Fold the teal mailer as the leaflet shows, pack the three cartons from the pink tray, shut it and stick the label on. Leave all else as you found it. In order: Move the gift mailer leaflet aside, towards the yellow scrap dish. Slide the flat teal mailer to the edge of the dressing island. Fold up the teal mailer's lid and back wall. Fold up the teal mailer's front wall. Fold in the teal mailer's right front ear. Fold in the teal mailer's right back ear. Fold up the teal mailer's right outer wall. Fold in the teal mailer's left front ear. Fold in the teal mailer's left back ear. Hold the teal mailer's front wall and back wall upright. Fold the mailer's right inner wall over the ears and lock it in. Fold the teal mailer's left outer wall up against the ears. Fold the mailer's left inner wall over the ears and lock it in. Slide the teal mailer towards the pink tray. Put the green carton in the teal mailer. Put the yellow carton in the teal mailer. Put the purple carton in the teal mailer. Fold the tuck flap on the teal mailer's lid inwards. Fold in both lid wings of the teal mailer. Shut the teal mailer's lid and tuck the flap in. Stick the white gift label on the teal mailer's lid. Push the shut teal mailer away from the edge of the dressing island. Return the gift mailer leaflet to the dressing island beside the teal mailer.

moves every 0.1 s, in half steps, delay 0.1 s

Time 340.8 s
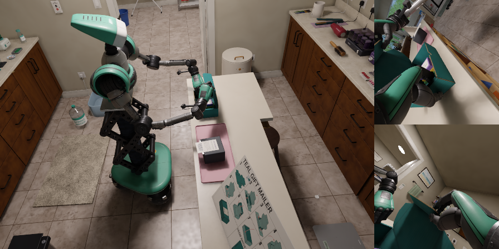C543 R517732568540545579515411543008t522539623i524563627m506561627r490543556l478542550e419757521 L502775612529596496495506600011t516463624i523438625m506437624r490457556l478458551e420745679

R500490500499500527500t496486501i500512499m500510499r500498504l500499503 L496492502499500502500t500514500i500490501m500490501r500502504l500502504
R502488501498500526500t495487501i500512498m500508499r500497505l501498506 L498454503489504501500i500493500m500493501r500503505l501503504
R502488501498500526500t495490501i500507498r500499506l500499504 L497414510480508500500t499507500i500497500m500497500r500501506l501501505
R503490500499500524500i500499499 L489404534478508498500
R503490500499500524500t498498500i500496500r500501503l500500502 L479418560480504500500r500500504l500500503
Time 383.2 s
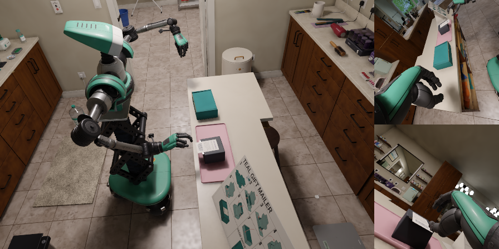C543 R484751477586550513550413507031t515524624i524570625m506569625r490540566l479539560e380687442 L474724661500600500449500586015t515468625i523438626m506438625r490460566l479461560e385695698

hold
hold
hold
R501500498
hold
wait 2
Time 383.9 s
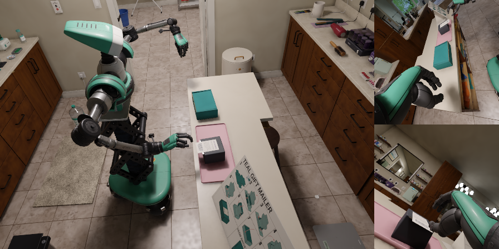C543 R484751477586550512550413507031t515524624i524570625m506569625r490540566l479539560e380687442 L474724661500600500449500586015t515468625i523438626m506438625r490460566l479461560e385695698

R501528498
R504554498
R517564501
R535552504500498500500
R551530509
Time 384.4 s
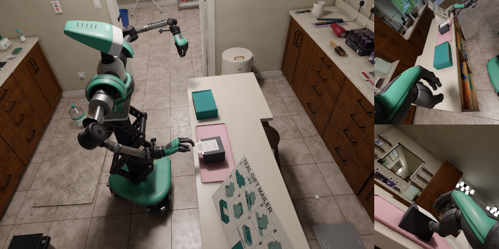C543 R487762477586550513549413508031t515524624i524570625m506569625r490540566l479539560e388696441 L474724661500600500449500586015t515468625i523438626m506438625r490460566l479461560e385695698

R558512510500500500500
R539502505
R514498501
hold
hold
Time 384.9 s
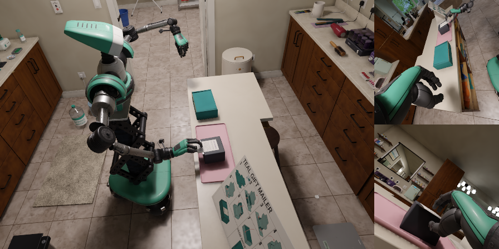C543 R496763478586550513549413508031t515524624i524570625m506569625r490540566l479539560e393700442 L474724661500600500449500586015t515468625i523438626m506438625r490460566l479461560e385695698

hold
hold
R499502502
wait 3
Rt500506500i500495500m500495500
hold
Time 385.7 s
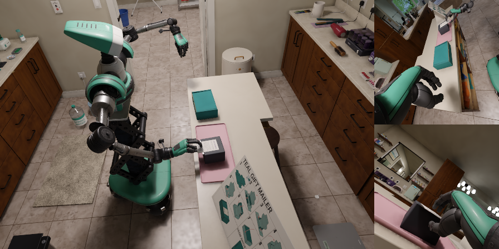C543 R495764478586550513549413508031t515524624i524570625m506569625r490540566l479539560e393700442 L474724661500600500449500586015t515468625i523438626m506438625r490460566l479461560e385695698

Ri500495500m500495500
Rt500504500i500495500m500495500
Rt500504500i500495500m500495500
Ri500495500m500495500
Rt500504500i500495500m500495500
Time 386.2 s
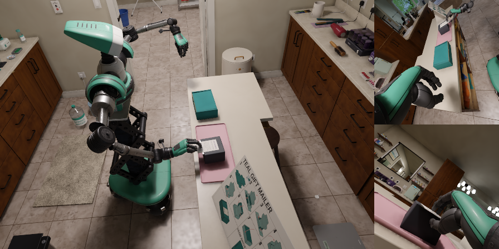C543 R495763478586550513549413508013t515533624i524561625m506560625r490540566l479539560e393700442 L474724661500600500449500586015t515468625i523438626m506438625r490460566l479461560e385695698

Rt500504500i500495500m500495500
Rt500504500i500495500m500499500
Rt500504500i499500500m500501500
Rt500504500
Rt500504500i500501499
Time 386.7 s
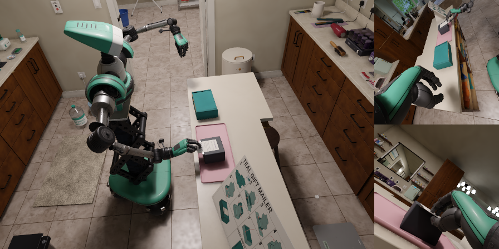C543 R495763478586550513549413508006t515538624i524558626m506559626r490540566l479539560e393700442 L474724661500600500449500586015t515468625i523438626m506438625r490460566l479461560e385695698

Rt500505500
Rt500501499i500497499m500498499
R496494499t500505498i499495499m500496498r500500499l500500499
R487482497t501507497i499494499m500494498r500500497l501500497
R480468497t501508497i499494498
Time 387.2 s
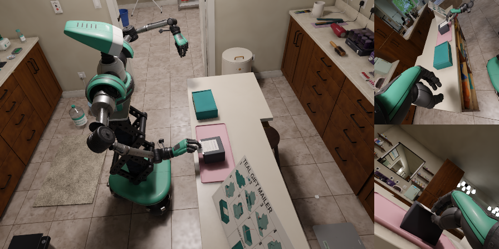C543 R494762478586550513549413508000t515542623i524557625m507557625r490540565l479539558e391699442 L474724661500600500449500586015t515468625i523438626m506438625r490460566l479461560e385695698

R480454497t501508497m499496498r500500497
R488438499i499495498m499496498r500500497l501500498
R500424500t500505498i499497499l500500498
R517428524500498503500t501505498i499497499r500500497l500500498
R530448559499498504500t500495502i500501501m501501502r500500505l500500504
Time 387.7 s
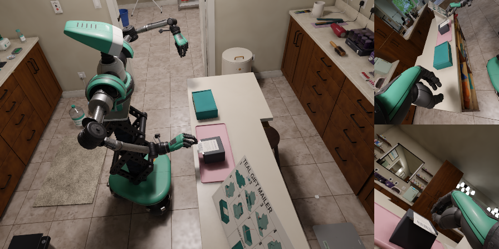C543 R492748478586550513550414508000t515546622i523554624m506554624r491540561l479539555e384690441 L473724661500600500449500586015t515468625i523438626m506438625r490460566l479461560e385695698

R524474554499498504500t500498502i501498501m501498502
R510492526l500500504
Ri500495500m500496500
Rt500503499i499497499m499497499r499500500
R499498502t500507498i499496499m499496498r500500497l500500498
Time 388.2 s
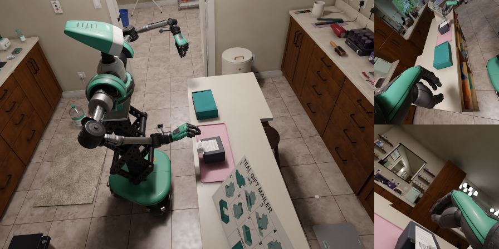C543 R496744486584552514552415508000t515542624i524552626m507552626r490540566l479539559e385691441 L474724661500600500449500586015t515468625i523438626m506438625r490460566l479461560e385695698

R503494512499500502500t500505499i499498499m500497499r500500497
R511488531499498504500m500498499r500500497l500500497
R525480562499498507500r500501498
R538472588498498509500r500501498l500501498
R541468603497496510500
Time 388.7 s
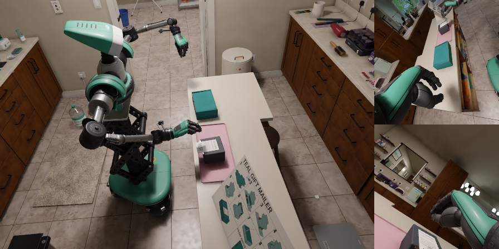C543 R501740498582556514555417510000t515543625i524552626m506552626r490541562l478539556e390695442 L473724661500600500449500586015t515468625i523438626m506438625r490460566l479461560e385695698

R541468603499496512500
R541468603499496512500
R541468603497496510500
R543468604497496510500
R543468604497498510500e595532544
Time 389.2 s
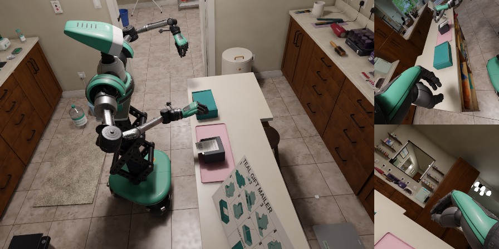C543 R512733524575564516563423513000t515543625i524552626m506552626r490541561l478540555e409706447 L474724661500600500449500586015t515468625i523438626m506438625r490460566l479461560e385695698

R543468604497498510500e598520551
R537472589497498510500
R521484554
hold
hold
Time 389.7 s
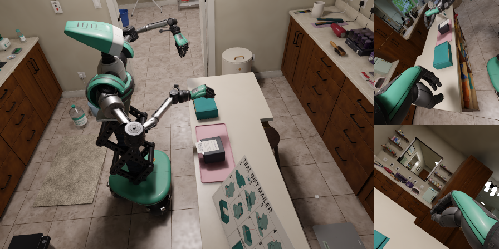C543 R519728543570570516568428516000t515543625i524552626m506552626r490541561l478540555e426709457 L474724661500600500449500586015t515468625i523438626m506438625r490460566l479461560e385695698

hold
hold
hold
hold
hold
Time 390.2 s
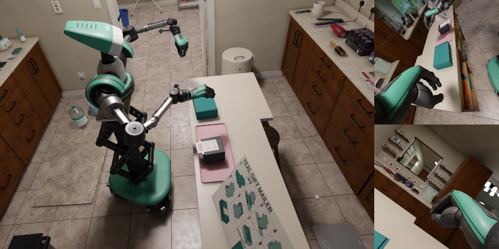C543 R519728542570569516568428515000t515543625i524552626m506552626r490541561l478540555e425709457 L474724661500600500449500586015t515468625i523438626m506438625r490460566l479461560e385695698

hold
hold
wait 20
R496500495
R480512464501500496500t500501499i500500499m500500499l501500501
R461524429501502493500t500492500i501508501m500508500r500500502l500500502
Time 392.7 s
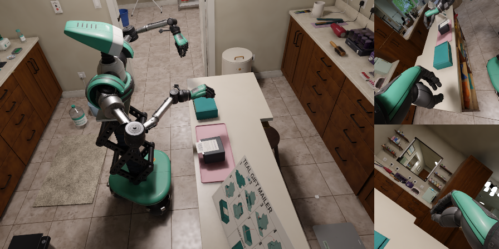C543 R518728540571569516567427515000t515543625i524553625m506552626r490541561l479540555e423709455 L474724661500600500449500586015t515468625i523438626m506438625r490460566l479461560e385695698

R450534408502502491500t500483500i502517501m500514500r499500503
R448532407503502490500t500481500i500515500m500516500l500500502
R447534408502502491500i499510499r500500502l500500502
R449534409502504491500r500500502
R452536409502504491500
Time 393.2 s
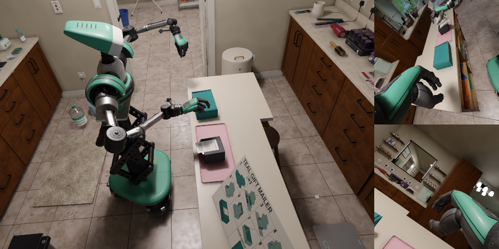C543 R506736518576563515561422513029t515525624i524569625m506569625r490541565l478540558e400702444 L474724661500600500449500586015t515468625i523438626m506438625r490460566l479461560e385695698

R452536409502502491500r500499501l501499501
R450534408502502491500
R450534408502504491500
R450534408503504490500
R450534408503504490500e462474501
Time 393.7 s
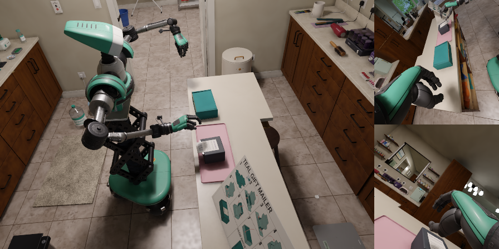C543 R492745493582555514554416509031t515523624i524570625m506570625r490540566l479539560e385690441 L474724661500600500449500586015t515468625i523438626m506438625r490460566l479461560e385695698

R450534408502502491500
R455532414502502491500
R470522444
R490508477
hold
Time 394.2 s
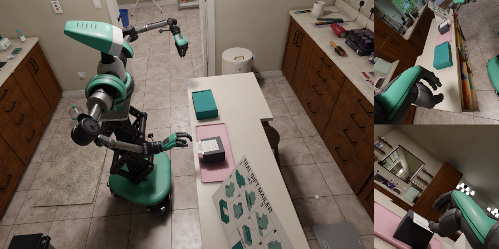C543 R482751476585550514549413508031t515523624i524570625m506570625r490540566l479539560e380686442 L474724661500600500449500586015t515468625i523438626m506438625r490460566l479461560e385695698

hold
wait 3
R500498500
hold
hold
hold
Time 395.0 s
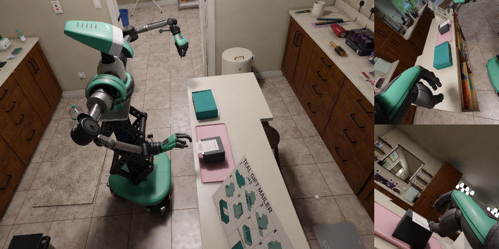C543 R483750476585550513550414508031t515523624i524570625m506570625r490540566l479539560e380686442 L474724661500600500449500586015t515468625i523438626m506438625r490460566l479461560e385695698

R506528499
R512554501
R526560505
R541548506
R555528507500502500500
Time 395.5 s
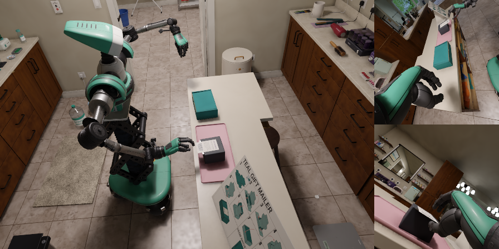C543 R488761477585550514549413508031t515523624i524570625m506570625r490540566l479539560e388695441 L474724661500600500449500586015t515468625i523438626m506438625r490460566l479461560e385695698

R558512510
R539502508
hold
R500498500
hold
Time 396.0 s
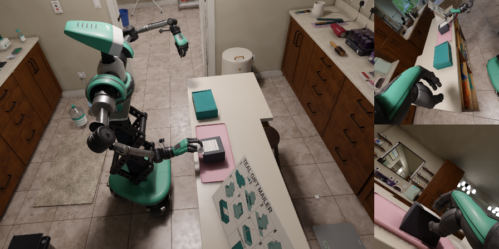C543 R496763478586550513549413507031t515523624i524570625m506570625r490540566l479539560e393700442 L474724661500600500449500586015t515468625i523438626m506438625r490460566l479461560e385695698

hold
hold
Rt500505500i500495500m500495500
hold
Ri500495500m500495500
Rt500504500i500495500m500495500
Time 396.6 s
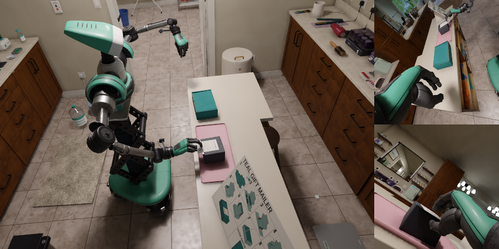C543 R496763478586550513549413507022t515528624i524565625m506565625r490540566l479539560e393700442 L474724661500600500449500586015t515468625i523438626m506438625r490460566l479461560e385695698

Rt500504500i500495500m500495500
Ri500495500m500495500
Rt500504500i500495500m500495500
Rt500504500i500495500m500495500
Rt500504500i500495500m500495500
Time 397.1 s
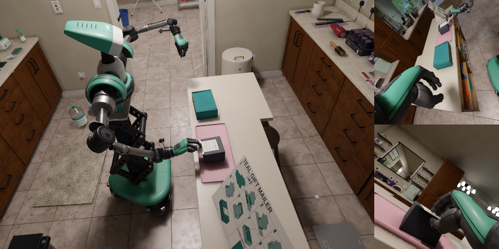C543 R496763478586550513549413507008t515534624i524557626m506557626r490540566l479539560e393700442 L474724661500600500449500586015t515468625i523438626m506438625r490460566l479461560e385695698

Rt500504500i500495500m500495500
Rt500504500i500494500m500494500
Rt499504500i500499499m500500499
Rt499505500i500500499
Rt500506498i499495498m500495498
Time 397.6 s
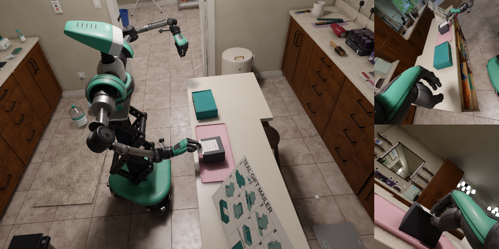C543 R496763478586550513549413507003t515537625i524555626m506555626r490540566l479539560e392700442 L474724661500600500449500586015t515468625i523438626m506438625r490460566l479461560e385695698

Rt501513495i498490497m499490496r500501498l500500498
Rt502520491i496485495m499486494r500500497
Rt503521491m498486493r500500497l501500497
R500502500r500500497
R500498500t503519492r500500497l501501497
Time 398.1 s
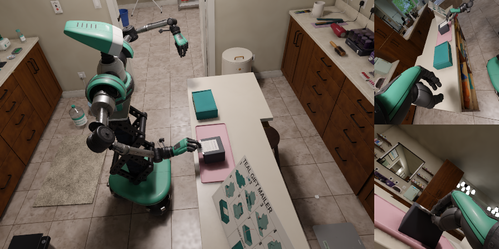C543 R496761479586549513549413507000t514540623i523552626m502552625r490540562l479539556e392700442 L473724661500600500449500586015t515468625i523438626m506438625r490460566l479461560e385695698

R500494497r500500497
R500492497r500500497l500500498
R500488497m504489494r500501497l500500498
R501484498
R500486500
